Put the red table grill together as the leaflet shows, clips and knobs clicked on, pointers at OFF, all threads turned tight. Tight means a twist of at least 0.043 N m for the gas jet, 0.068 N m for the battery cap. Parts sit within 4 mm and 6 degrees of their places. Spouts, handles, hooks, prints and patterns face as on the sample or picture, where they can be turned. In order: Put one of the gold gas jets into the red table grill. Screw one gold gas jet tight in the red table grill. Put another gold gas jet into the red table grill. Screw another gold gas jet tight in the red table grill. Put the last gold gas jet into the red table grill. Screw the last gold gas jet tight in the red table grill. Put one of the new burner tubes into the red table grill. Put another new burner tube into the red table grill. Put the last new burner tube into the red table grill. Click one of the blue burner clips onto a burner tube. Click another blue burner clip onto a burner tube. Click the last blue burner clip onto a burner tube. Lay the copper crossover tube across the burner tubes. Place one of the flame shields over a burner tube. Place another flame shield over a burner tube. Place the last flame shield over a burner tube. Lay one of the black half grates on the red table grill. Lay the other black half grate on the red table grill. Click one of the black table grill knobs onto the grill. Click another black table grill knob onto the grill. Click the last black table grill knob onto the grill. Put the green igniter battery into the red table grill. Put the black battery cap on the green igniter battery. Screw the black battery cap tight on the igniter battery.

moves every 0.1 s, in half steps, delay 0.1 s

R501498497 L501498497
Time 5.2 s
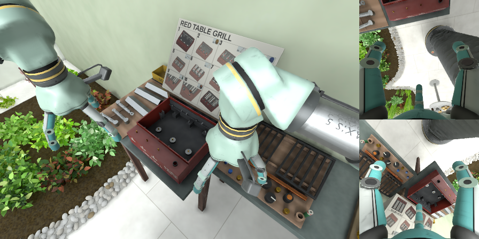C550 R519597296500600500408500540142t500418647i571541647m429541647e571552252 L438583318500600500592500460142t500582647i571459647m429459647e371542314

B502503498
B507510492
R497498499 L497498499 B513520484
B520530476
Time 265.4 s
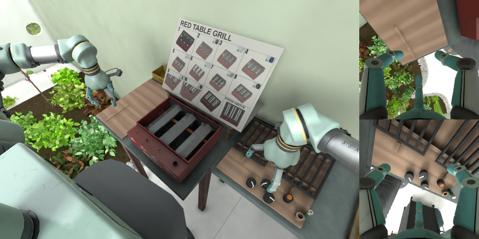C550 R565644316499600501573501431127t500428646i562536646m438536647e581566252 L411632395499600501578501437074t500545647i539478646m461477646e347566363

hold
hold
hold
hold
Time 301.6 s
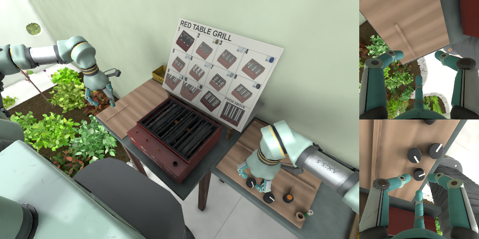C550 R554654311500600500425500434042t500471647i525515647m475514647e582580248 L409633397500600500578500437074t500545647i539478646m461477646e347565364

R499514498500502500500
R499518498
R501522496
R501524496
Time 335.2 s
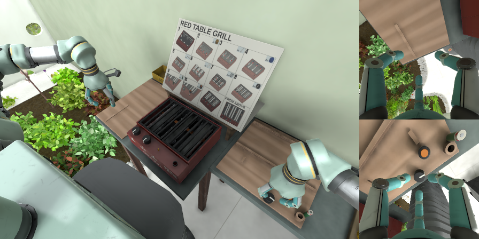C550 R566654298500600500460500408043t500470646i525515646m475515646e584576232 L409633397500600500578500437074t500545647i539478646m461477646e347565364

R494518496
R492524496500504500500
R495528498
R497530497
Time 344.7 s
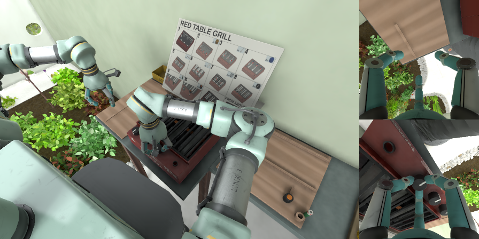C550 R470644339500600500406500534024t500480645i519510644m483510644e535588313 L409633397500600500578500437074t500545647i539478646m461477646e347564364

R501538496i466481475m533481475
R501542496
R502498499500500500500
R501498497
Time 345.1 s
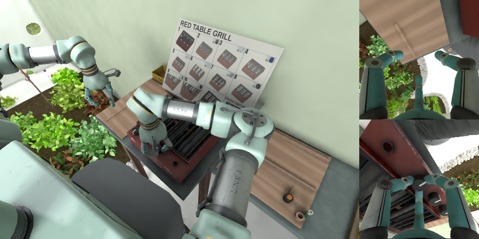C550 R470644339500600500406500534024t500480645i519510644m483510644e535588313 L409633397500600500578500437074t500545647i539478646m461477646e347564365

hold
hold
hold
R501502497500500500500
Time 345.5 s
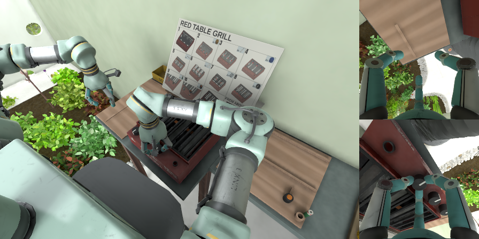C550 R470644339500600500406500534024t500480645i519509644m483510644e535587313 L409633397500600500578500437074t500545647i539478646m461477646e347564364

hold
R501500497
R501496497
R501494497
R501492497
hold
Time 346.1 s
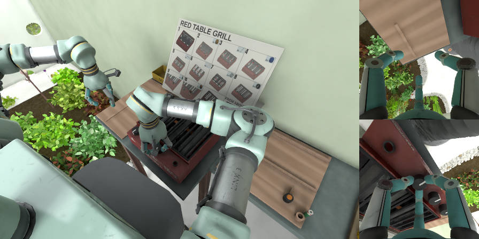C550 R470644339500600500406500534024t500480645i519510645m483510645e535587313 L409633397500600500578500437074t500545647i539478646m461477646e347564364

hold
R501496497
Rt500521489i472485482m526484482
R501498497t500508497i490494496m510494496
Rt500499500i501500500m499500500
Rt500498500i502501500m499501500
Rt500497500i502501500m498501500
Rt500497500i502502500m497502500
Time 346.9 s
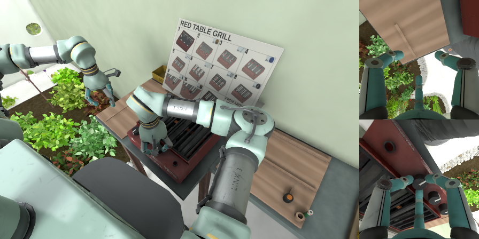C550 R470644339500600500406500534031t500477645i522511645m481512646e535587313 L409633397500600500578500437074t500545647i539478646m461477646e347564364

Ri502501500
R501498496
Rt500498500i501501500m497501500
Rt500497501i502502501m497502501
Rt500497501m497502501
Rt500497501m497501501
hold
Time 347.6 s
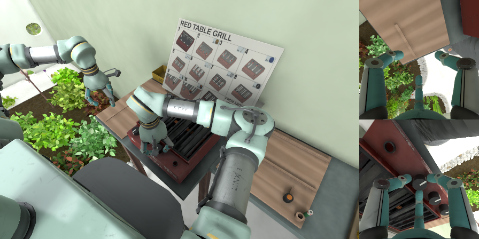C550 R470644339500600500406500534042t500471647i525514646m475514647e535587313 L409633397500600500578500437074t500545647i539478646m461477646e347564364

Ri501501500
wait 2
R501486497
R501476497
R501464497
R501460496t500504500i497498500m504498500
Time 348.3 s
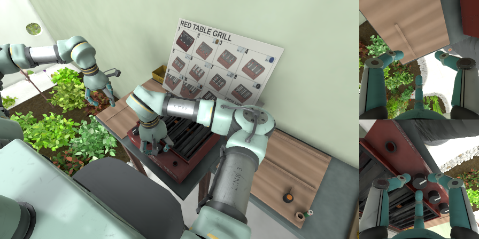C550 R470641339500600500406500534043t500471647i526515646m475514647e535585313 L409633397500600500578500437074t500545647i539478646m461477646e347564364

R506460494t500505500i491495500
R513466489t500505500i496498500m505498500
R537474479t500505500i496498500m505497500
R561482469t500505500i497498500m505497500
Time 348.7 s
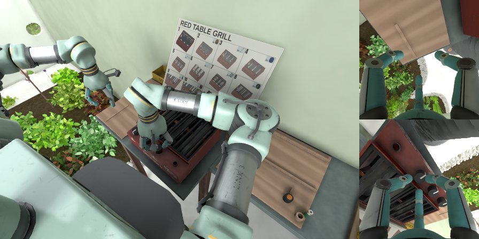C550 R471635338500600500406500534032t500476647i520512647m479512647e537581312 L409633397500600500578500437074t500545647i539478646m461477646e347564364

R591488456t500507497i490494496m509494496
R612494445t500502500i498499500m502499500
R625500438t500508497i491495495m510494495
R629504437t500497501i502501501m498501501
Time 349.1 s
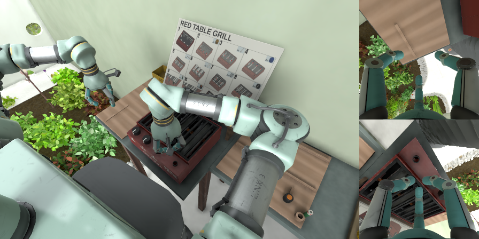C550 R488634331500600500406500534019t500482646i515508645m485508645e554580300 L409633397500600500578500437074t500545647i539478646m461477646e347564364

R627508438t500497501i503502502m497502502
R627512438t500496502
R627516438
R629516437500498500500
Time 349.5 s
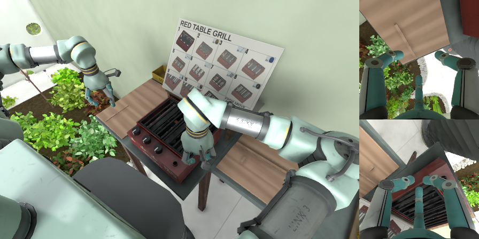C550 R514636319500600500406500534022t500480646i517510646m484509647e571580279 L409633397500600500578500437074t500545647i539478646m461477646e347565364

R629518437
R628520435
R626520436
R627520438
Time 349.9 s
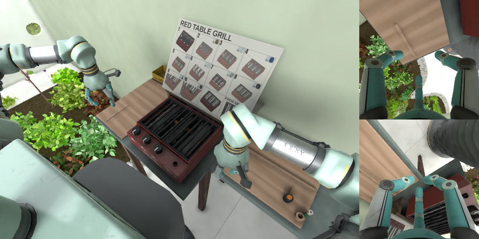C550 R534639310499600501406499533023t500480647i517510647m483510647e581580253 L409633397500600500578500437074t500545647i539478646m461477646e347565364

R629520437
R629522437499500498500
R629520437
R629520437
